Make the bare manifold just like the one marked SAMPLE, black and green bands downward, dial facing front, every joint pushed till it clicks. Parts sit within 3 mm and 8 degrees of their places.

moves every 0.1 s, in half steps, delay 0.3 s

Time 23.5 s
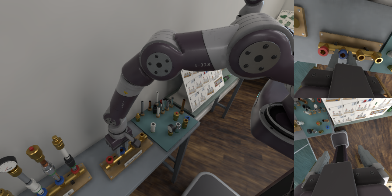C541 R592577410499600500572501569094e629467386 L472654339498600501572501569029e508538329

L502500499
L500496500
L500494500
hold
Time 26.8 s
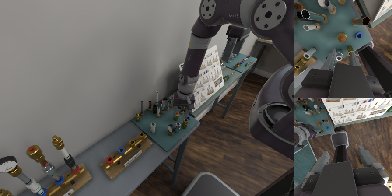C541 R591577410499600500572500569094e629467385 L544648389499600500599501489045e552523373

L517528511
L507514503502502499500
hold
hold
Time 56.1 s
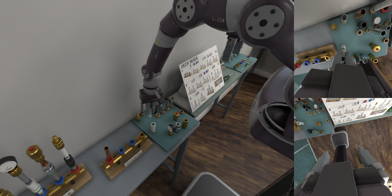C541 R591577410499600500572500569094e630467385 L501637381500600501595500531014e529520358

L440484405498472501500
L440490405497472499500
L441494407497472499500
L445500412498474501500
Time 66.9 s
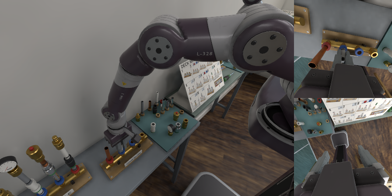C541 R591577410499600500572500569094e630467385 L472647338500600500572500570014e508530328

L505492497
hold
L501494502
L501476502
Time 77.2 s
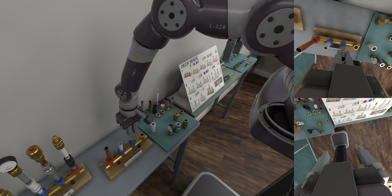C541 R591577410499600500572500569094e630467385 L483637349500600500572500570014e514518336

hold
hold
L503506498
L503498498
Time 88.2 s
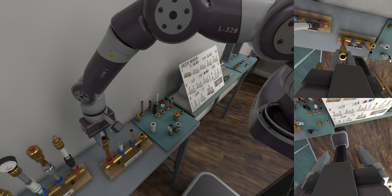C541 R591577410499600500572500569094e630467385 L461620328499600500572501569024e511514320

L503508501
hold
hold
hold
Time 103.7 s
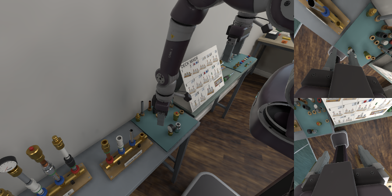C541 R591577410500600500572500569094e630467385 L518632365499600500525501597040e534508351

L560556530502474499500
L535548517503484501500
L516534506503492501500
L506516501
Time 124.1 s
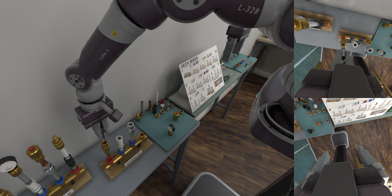C541 R591577410499600500572500569094e629467386 L462608328499600500572501569014e515505319

L503506501
L503506501
L504508499
hold
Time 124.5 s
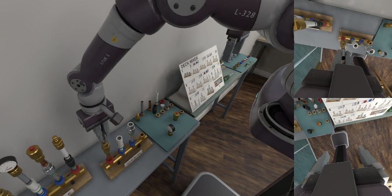C541 R591577410499600500572500569094e629467386 L462611328499600500572501569014e514507319

hold
L503496501
hold
L503498501
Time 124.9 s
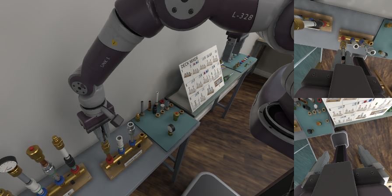C541 R591577410499600500572500569094e629467386 L462613328499600500572501569014e513508319

L503508501
L503518501
L503522501
L503518501
L504516499
hold
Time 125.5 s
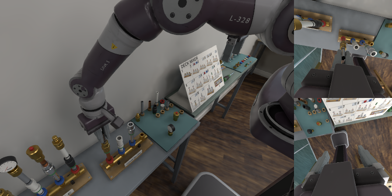C541 R591577410499600500572500569094e629467386 L462615328499600500572501569014e513510319

hold
hold
L503506501
L504498499
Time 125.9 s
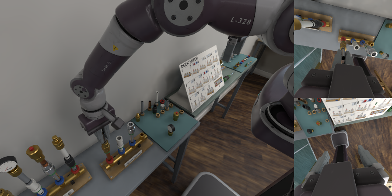C541 R592577410499600500572501569094e629467386 L462615328499600500572501570014e512511319

L503494501
L504492499
L504490499
hold
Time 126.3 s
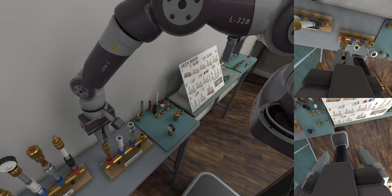C541 R591577410499600500572500569094e629467386 L462615328499600500572501569014e513510319

hold
L503490501500500500513
hold
hold
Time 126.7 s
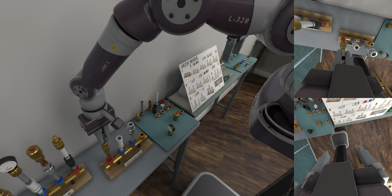C541 R591577410500600500572500569094e630467385 L462615328499600500572501569014e513510319

hold
L503496501
L503476501
L506454506
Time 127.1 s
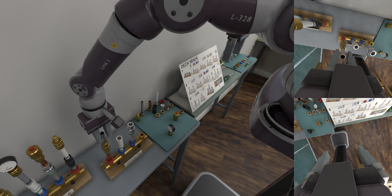C541 R591577410499600500572500569094e629467386 L462614328499600500572501570027e513509319

L520450535502500503500
L536462570505500504500
L544484593506500506500
L545502602506500506503
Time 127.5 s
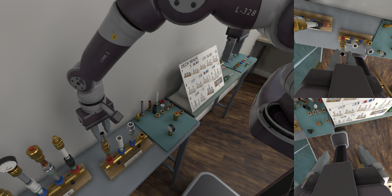C541 R591577410500600500572500569094e629467386 L462608329499600500572501570027e514506319

L544514603507500507500
L542516601509500506500
L544520600509500506500
L546524599510502508500
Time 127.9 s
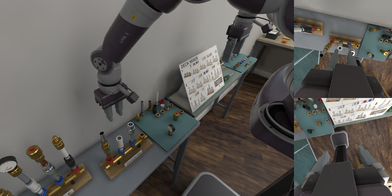C541 R591577410499600500572500569094e629467386 L470606348494600504572501570030e520501328

L546528599510502508500
L546532599510500508500
L543538599510500508500
L541544595509500506500
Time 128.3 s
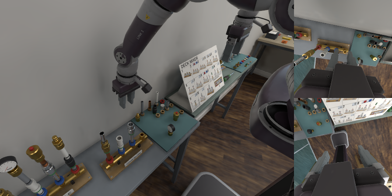C541 R591577410499600500572500569094e629467386 L479611369489599510572501569030e525502339

L539550592509500506500
L537554586510500508500
L534562573510500508500
L528566561509500506500
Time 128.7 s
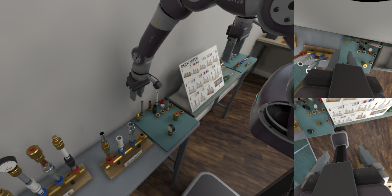C541 R591577410499600500572500569094e629467386 L487619389484598515572501570030e530508350

L517558537
L509546518505502504500
L505526504
hold
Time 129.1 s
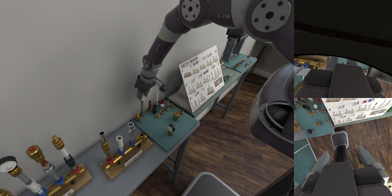C541 R591577410499600500572500569094e629467385 L493632404480596520572501570030e533520360

hold
hold
hold
hold
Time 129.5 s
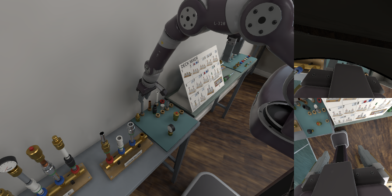C541 R591577410499600500572500569094e629467385 L493637405479595522572500569030e533526362

hold
L499498498
hold
L501498497
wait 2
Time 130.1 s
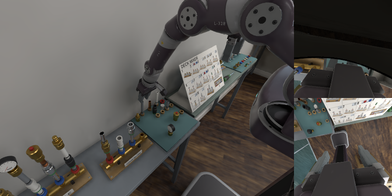C541 R591577410499600500572500569094e629467386 L493637405479595522572500569030e533526362

hold
L501516497
L501532497
L501544497
L499542498
L501534497
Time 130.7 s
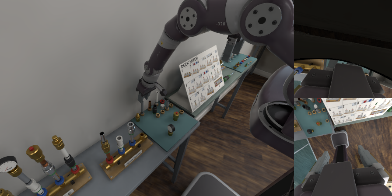C541 R591577410499600500572500569094e629467386 L493638405479595522572500569030e533527362

L502520499
L502508499
hold
hold
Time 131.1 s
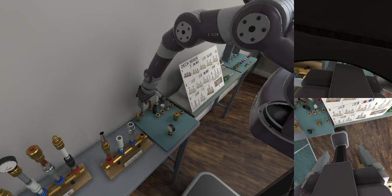C541 R591577410499600500572500569094e629467385 L493647405479595521572500569030e532535363

L502498499500500500470
hold
hold
hold
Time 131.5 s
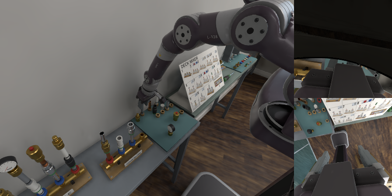C541 R591577410499600500572500569094e629467385 L493648405479595522572500569030e532536363

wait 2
L502474499
L501448497500498500500
L497422485500492500500
L495410470499488498500
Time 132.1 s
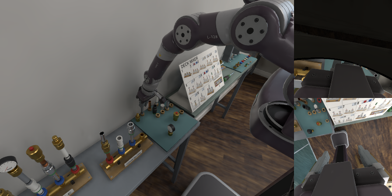C541 R591577410499600500572500569094e629467386 L493648405479595522572500569014e532536363

L488406453499484498500
L485410441499482498500
L480420429499480498500
L477426424499480498500
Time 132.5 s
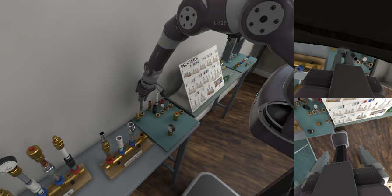C541 R591577410499600500572500569094e629467385 L492635402478595521569500572014e533523360

L477432417500480500500
L475436414498482501500
L474442409497482499500
L473446408497480499500
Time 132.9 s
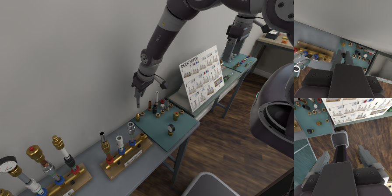C541 R591577410499600500572500569094e629467386 L488618389476595518559499581014e533506351

L474454405499480498500
L471458402500480500500
L470466400498480501500
L471476397498482501500
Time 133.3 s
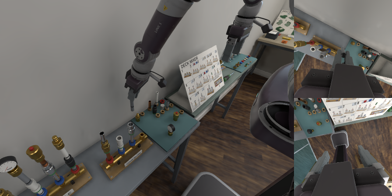C541 R591577410499600500572500569094e629467386 L482606371473595515548500588014e533495339

L474496405497482499500
L478514419497484499500
L487528447498488501500
L492530474
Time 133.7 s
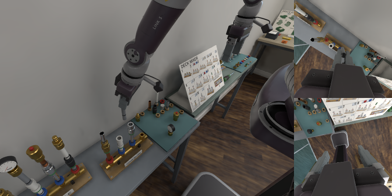C541 R591577410499600500572500569094e629467386 L477599353472595512537499593014e533489328

L498520489500498500500
L502506496
hold
hold
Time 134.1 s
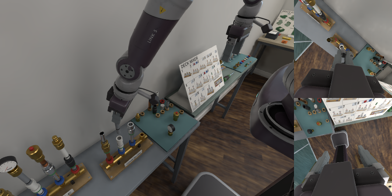C541 R591577410499600500572500569094e629467386 L473604339471595508528500596014e529492323

hold
hold
L503498501
hold
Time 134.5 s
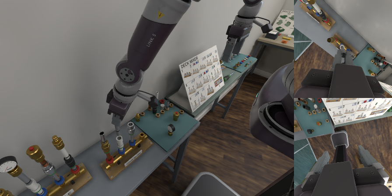C541 R591577410499600500572500569094e629467386 L473605338471595508528500596014e528493323

hold
L504496499
hold
hold
hold
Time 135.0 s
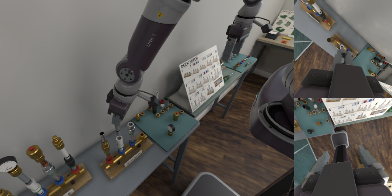C541 R591577410499600500572500569094e629467386 L473605339471595508528500596014e528493323

hold
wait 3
L503510501
L503520501
L502524499498500501500
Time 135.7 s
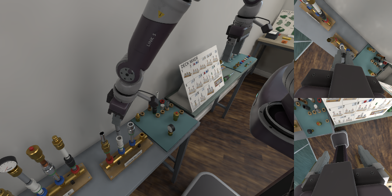C541 R591577410499600500572500569094e629467386 L473605339471595508528500596014e529493323

L502520499
L502514499
L504508499
L504506499
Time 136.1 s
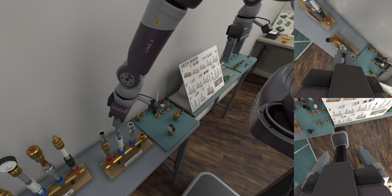C541 R591577410499600500572500569094e629467386 L473609339471595508528500596014e527495323

L504506499
L502506499
L502506499
L503504501
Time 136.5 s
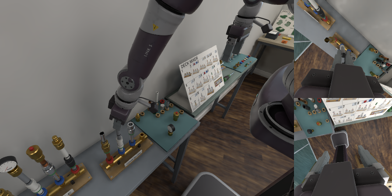C541 R591577410499600500572500569094e629467386 L473611339471595508528501596014e526497324

hold
hold
hold
L503508498
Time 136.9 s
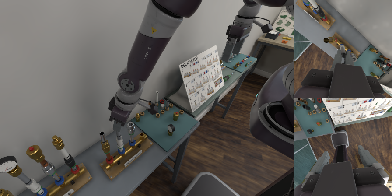C541 R591577410499600500572500569094e629467386 L473613339471595508528501596014e525498324

L502518499
L502522499
L503520501501500502500
hold
hold
